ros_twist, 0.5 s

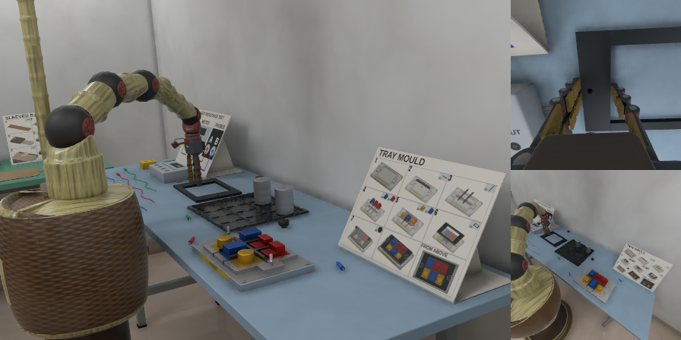R 543 650 821, -1 1 -100, 6 -100 -1, 51. Base. Camera -35 -1548 1376, 35 91 -23, 92 -37 -7

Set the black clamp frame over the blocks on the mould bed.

twist: {linear: {x: -0.034, y: -0.014, z: 0.106}, angular: {x: 0.40, y: 0.04, z: 0.12}}
gripper: {position: 0.042}
cmd_vel: {linear: {x: 0.000, y: 0.000}, angular: {z: 0.000}}
